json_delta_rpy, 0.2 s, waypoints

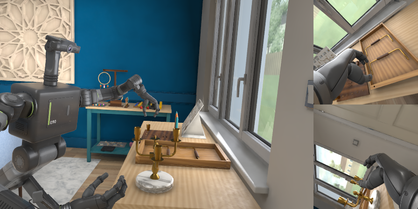R 583 -278 168, 11 90 42, 99 -15 5, 50, tips 15 14 125, 24 79 125, 6 79 125, -10 40 66, -21 39 59. L 405 417 239, -1 0 -100, -91 -42 1, 41, tips 14 -18 125, 23 -74 125, 7 -75 125, -10 -40 66, -22 -39 59. Base. Camera 939 -850 499, -36 92 -14, 93 37 5

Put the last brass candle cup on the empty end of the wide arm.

{"right": {"position": {"x": -0.4, "y": 0.1, "z": 0.4}, "thumb": {"thumb_x": 0.1, "thumb_y": 0.1, "thumb_z": 0.0}, "index": {"index_x": 0.0, "index_y": 0.1, "index_z": 0.0}, "middle": {"middle_x": 0.0, "middle_y": -0.2, "middle_z": 0.0}, "ring": {"ring_x": 0.0, "ring_y": 0.7, "ring_z": -0.4}, "little": {"little_x": 0.3, "little_y": 0.0, "little_z": 0.0}}, "left": {"position": {"x": -21.2, "y": 54.5, "z": -13.8}, "rotation": {"roll": 0.1, "pitch": -0.3, "yaw": 6.0}, "thumb": {"thumb_x": 0.1, "thumb_y": 0.2, "thumb_z": 0.0}, "index": {"index_x": -0.1, "index_y": 0.5, "index_z": 0.0}, "middle": {"middle_x": 0.0, "middle_y": -0.1, "middle_z": 0.0}, "ring": {"ring_x": 0.0, "ring_y": 0.1, "ring_z": 0.0}, "little": {"little_x": 0.5, "little_y": 0.0, "little_z": -0.6}}, "base": {"forward": 0.0, "left": -0.1, "turn_left": 0.0}}
